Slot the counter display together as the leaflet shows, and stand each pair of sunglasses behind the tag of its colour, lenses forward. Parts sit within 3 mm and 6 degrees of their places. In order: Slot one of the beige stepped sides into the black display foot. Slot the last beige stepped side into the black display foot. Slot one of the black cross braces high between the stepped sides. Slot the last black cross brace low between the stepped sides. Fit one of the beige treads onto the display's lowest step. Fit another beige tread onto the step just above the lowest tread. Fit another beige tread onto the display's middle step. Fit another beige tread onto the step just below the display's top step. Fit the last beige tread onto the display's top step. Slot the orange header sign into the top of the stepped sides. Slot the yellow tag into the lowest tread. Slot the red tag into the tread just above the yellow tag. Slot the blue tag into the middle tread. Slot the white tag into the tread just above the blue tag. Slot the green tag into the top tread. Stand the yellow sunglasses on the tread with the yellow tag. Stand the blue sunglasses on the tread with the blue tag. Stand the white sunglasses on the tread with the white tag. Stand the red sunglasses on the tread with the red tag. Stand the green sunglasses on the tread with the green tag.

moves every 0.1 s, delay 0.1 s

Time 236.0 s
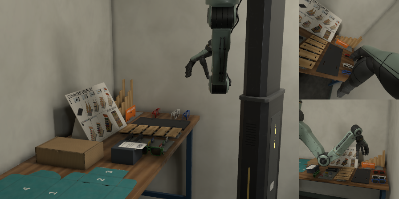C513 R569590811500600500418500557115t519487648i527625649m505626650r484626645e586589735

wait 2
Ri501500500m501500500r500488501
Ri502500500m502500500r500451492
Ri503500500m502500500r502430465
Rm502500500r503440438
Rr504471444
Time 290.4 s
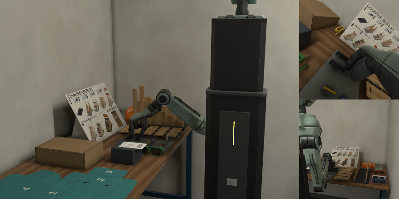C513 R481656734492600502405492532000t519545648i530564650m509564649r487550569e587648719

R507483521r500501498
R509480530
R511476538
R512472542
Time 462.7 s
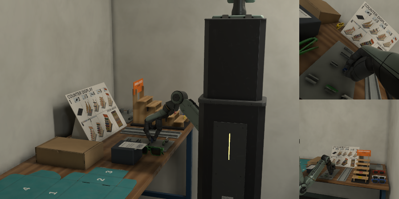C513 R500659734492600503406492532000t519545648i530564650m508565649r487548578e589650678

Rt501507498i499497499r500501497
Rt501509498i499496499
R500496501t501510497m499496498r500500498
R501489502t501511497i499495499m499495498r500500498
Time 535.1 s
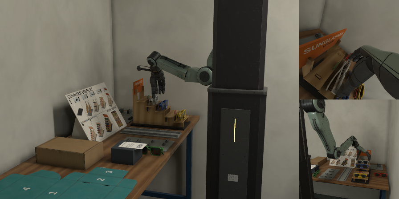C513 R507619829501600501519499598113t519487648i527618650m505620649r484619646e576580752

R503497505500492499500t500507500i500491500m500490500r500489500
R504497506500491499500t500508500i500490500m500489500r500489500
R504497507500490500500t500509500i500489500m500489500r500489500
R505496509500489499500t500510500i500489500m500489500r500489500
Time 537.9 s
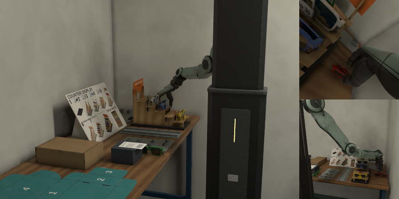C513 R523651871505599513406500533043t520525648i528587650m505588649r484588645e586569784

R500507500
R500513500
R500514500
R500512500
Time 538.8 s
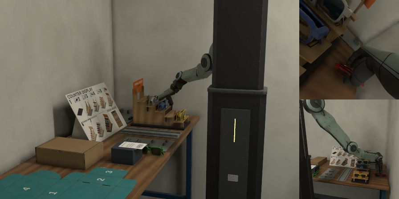C513 R522657871505599513406500533043t520525648i528587650m505588649r484588645e585567787

hold
Rt500504500i500496500m500496500r500495500
Rt500503500i500496500m500496500r500495500
Rt500503500i500496500m500496500r500495500
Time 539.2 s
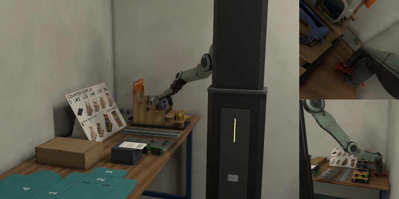C513 R522657871505599513406500533033t520530648i527582650m505582649r484582645e585567787

Rt500503500i500496500m500496500r500495500
Rt500503500i500496500m500496500r500495500
Rt500499500i500501500m500496500r500495500
Rm500496500r500495500
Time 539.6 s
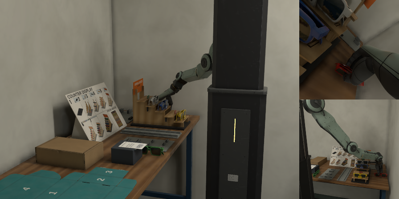C513 R522657871505599513406500533028t520531649i528579650m506577650r484575645e585567787

Rm500496500r500495500
Rt500505500i500497500m500501500r500499500
Rt500510498i500494499m500501499
Rt501515497i499492498m500499499
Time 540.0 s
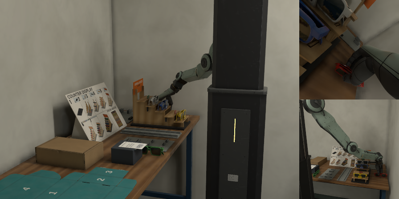C513 R522657871505599513406500533027t520532649i528579650m505577650r484572646e585567787

Rm500497499
Ri500492498m500496499r500497499
Rm500496499
hold
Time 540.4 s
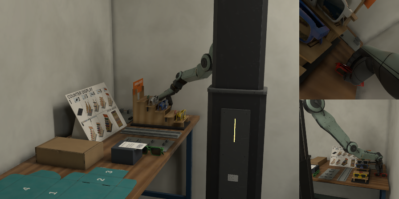C513 R522657871505599513406500533026t520533648i528579650m505576649r484572645e585567787

Rt500512497
hold
R500495500
R500490499
R502489492
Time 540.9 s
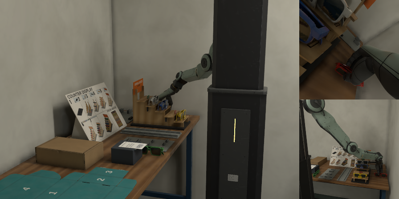C513 R522657871505599513406500533025t520533648i528579650m505576650r484572645e585567786

R504492486
R503500484500499500500
R502507487
R501511492
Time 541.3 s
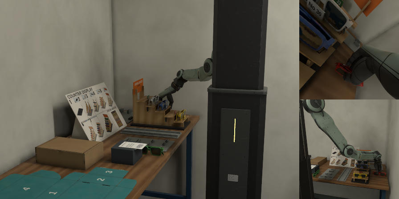C513 R523654866504599513405500532025t520533648i528579650m505576650r484571645e588573779

R500510498
hold
R500501500
hold
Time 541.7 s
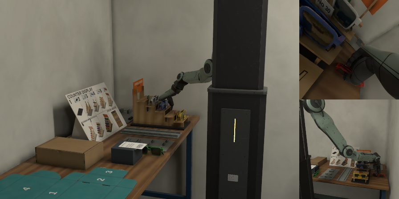C513 R524657864504599513405500532025t520533648i528579650m505576650r484571645e588574778

hold
hold
Rt500506499i500496499m500498499r500499500
Rt499500500i500500501m500499500r500499500
Rt500499500i500501500m500501500r500501500
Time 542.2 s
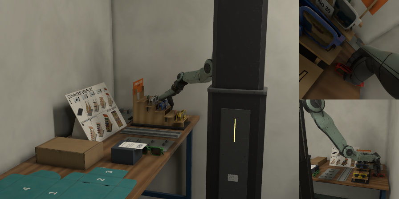C513 R524657864504599513405500532026t520532649i528579650m505576650r484571645e588574778

hold
Rt500499500i500501500m500502500r500502500
Ri500502500m500502500r500502500
Rt500495500i500505500m500505500r500506500
Rt500494500i500507500m500509500r500511500
Rt500495500i500505500r500512500
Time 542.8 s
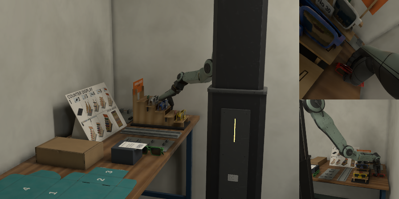C513 R524658864504599513405500532032t520530649i528582650m505580650r484574645e588574778

Rt500498500r500510500
hold
Ri499500500
hold
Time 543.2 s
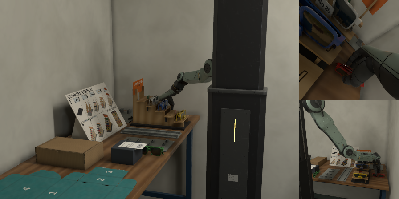C513 R524658864504599513405500532043t519525649i527587650m505587650r484588645e588574778

hold
hold
R500490500500503500500t500497500i500503500m500503500r500503500
R501481501500506500500t500494500i500507500m500507500r500506500
R502485501499511500500t500491500i500510500m500509500r500509500
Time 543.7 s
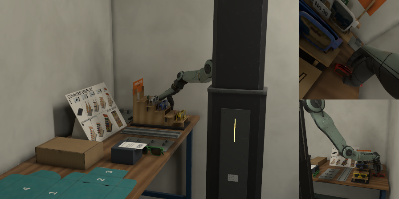C513 R524653864505599513407500536049t519522649i527590650m505590650r484591645e589575776

R504493502498516501500t500489500i500511500m500511500r500511500
R506495504499518501500t500488500i500511500m500511500r500511500
R508496504499518500500t500488500i500511500m500511500r500511500
R507496504499518501500t500488500i500511500m500511500r500511500
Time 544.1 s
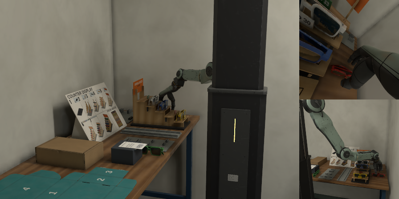C513 R526651865506599509417500556073t519511649i527602650m505602650r484603645e589577773

R506497503499518501500t500489500i500511500m500511500r500511500
R504498503499518501500t500489500i500510500m500511500r500511500
R501498504499518501500t500489500i500510500m500511500r500510500
R500499503499518501500t500489499i500510499m500511500r500509500
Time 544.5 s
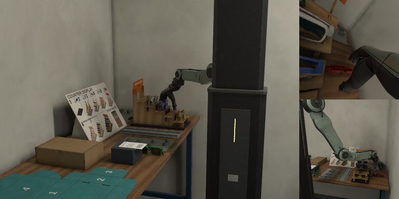C513 R528649867506600505439500579105t519494649i527619650m505618650r484618645e589579769

R500500502500518501500t500490497i500510497m500511498r500511498
R500500501500518501500t500490495i500510495m500511496r500512496
R500499501499518501500t500489494i500510494m500511494r500512494
R500499501499517501500t500488494i500514492m500511493r500510494
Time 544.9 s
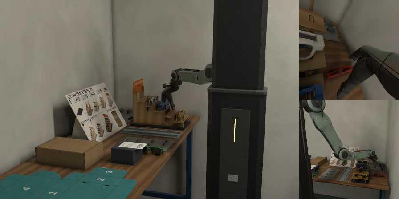C513 R528649867505600502464500593115t519480644i527629648m505632646r484632642e587578768

R500500501500515501500t499488494i500513492m500511493r500509494
R500501500500514501500t503491495i500511492m500509494r500509494
R500500500500514501500t502495496i500506495m500505496
R500499500500513501500t499498497
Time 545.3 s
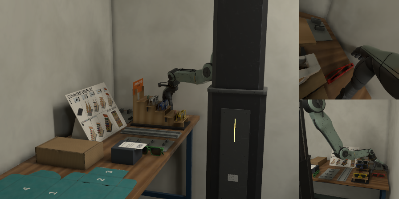C513 R528650868504600501483500599115t520469638i527642639m505643639r484643635e585578769

R500500500500513500500t498500499
R500500500500513500500
R500500500500512501500
R501501500500511501500
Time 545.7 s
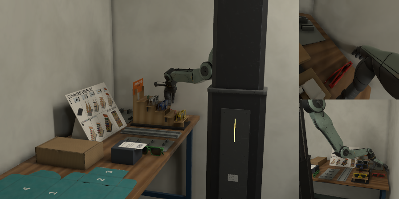C513 R528649868503600500506500600115t519469637i527644637m505644638r484644634e581576770

R500500500500511501500
R500499500500511501500
R500499500500511501500
R500500500500511500500
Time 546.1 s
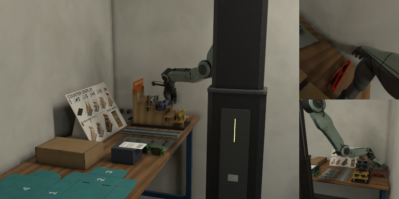C513 R528649868501600500523500597115t519469637i527644637m505644638r484644634e578574772

R500501500500511500500
R500506500500509500500
R500510500500506501500
R500507500500503501500
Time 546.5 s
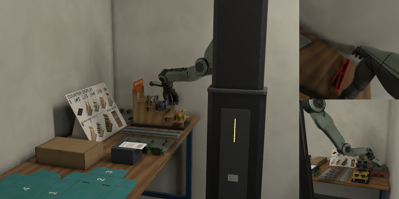C513 R528652868500600500536500593115t519469637i527644637m505644638r484645634e574571774

R500502500500501500500
R500500500
hold
hold
hold
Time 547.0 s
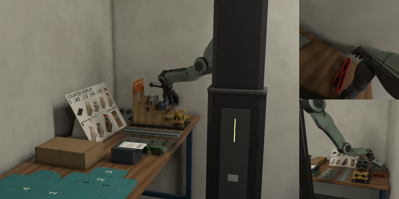C513 R528653868500600500537500593115t519469637i527644637m505644638r484645634e574570775

R500506500
R501512500
R501514500
R501512500
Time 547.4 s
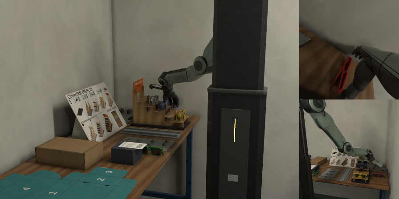C513 R528657868500600500537500593115t519469637i527644637m505644638r484645634e573569776

R500507499
R500502499
hold
Rt500502501i500498502m500499502r500498502
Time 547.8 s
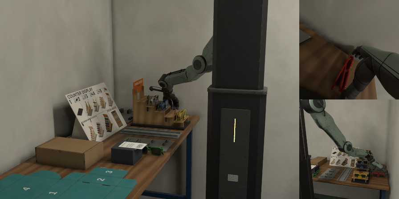C513 R528659868500600500537500593115t519469637i527644637m505644638r484645634e572568777

Rt500505503i500494504m500495504r500494504
Rt500509505i500491506m500492506r500491506
Rt500510506i500489507m500489507r500489507
Ri500489507m500489507r500489507
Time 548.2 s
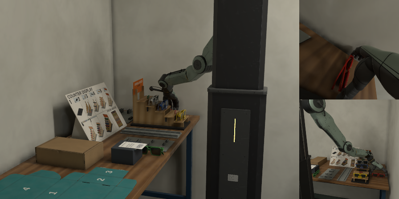C513 R528659868500600500537500593115t519475641i527637642m505638643r484637639e572568777

Rt500502502i500496503m500495503r500495503
Rt501497497i500498500m500502498
Rt501502499i500496500m500503497
Rt500506501i500495501m500501498
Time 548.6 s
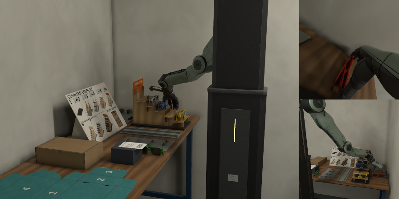C513 R528659868500600500537500593115t520475641i527634644m505633645r484631643e572568777

hold
Rt500508503i500493503m500496502r500498502
Rt500507502i500491504r500497502
Rt500507502i500489504m500496502r500496502
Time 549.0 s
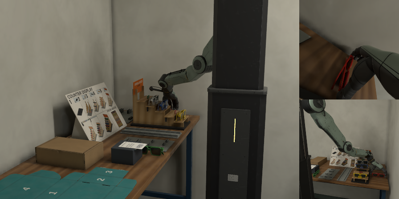C513 R528659867500600500537500593115t520480643i527635643m505631646r484630644e572568777

R500499501i499488505r500497501
R500494500i499487505m500498501
R500486501
R502475501i499488504
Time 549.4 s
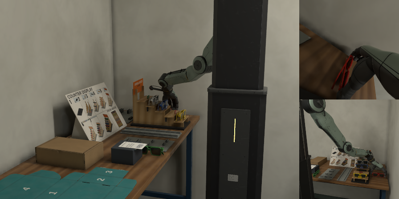C513 R528656868500600500537500593115t520481643i528636644m505627647r484626645e573569775

R505466501
R510464498
R516467495
R520470491500499499500
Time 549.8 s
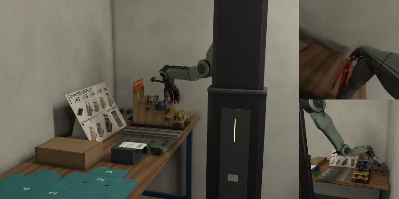C513 R531642867500600500537500593115t520481643i527636644m505627648r484626645e577573772

R524471486
R524473478
R517478467500500500500
R508484457
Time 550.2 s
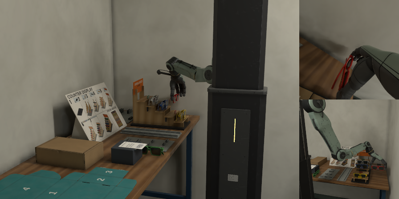C513 R541630860500600501536499593115t520481643i527636644m505627648r484626645e586580763

R500490452500499499500
R494496451
R491500451
R489503452
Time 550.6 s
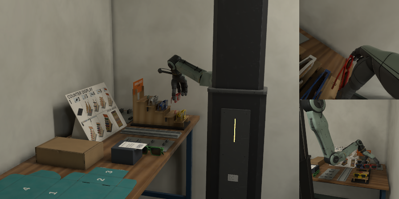C513 R540626836500600502535498594115t520481643i527636644m505627648r484626645e594587746

R487508456
R487512463t499504501i500488505
R489514474
R491516484500500500500
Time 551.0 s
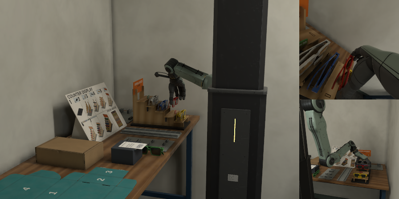C513 R535630820500600502535498594115t519481643i528636644m505627648r484626645e597588739

R495518493
R498518498
R499511499
hold
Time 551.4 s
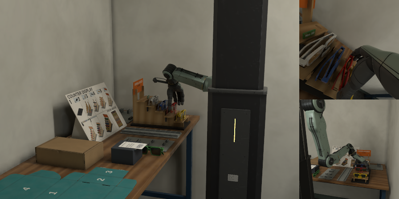C513 R534637818501600502535498594115t519480643i528636644m505627648r484626645e597589738

hold
hold
Rt500505501i499487504
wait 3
R501503500
R502506500
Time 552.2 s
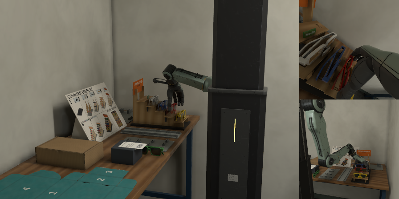C513 R533637818500600502535498594115t519480643i528635644m505627648r484626645e597589738

R502506500501500501500
R501504500
R500502500
hold
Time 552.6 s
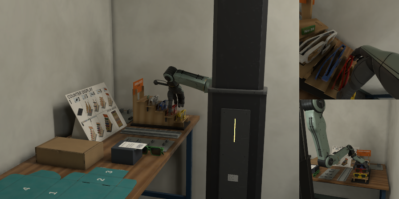C513 R534640818500600503535498594115t519480643i528635644m505627648r484626645e599589738

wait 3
Rt499503501i499494502
Rt500501500i500500501
Rt500499500i500501500m500501500r500501500
Rt500499499m500501499
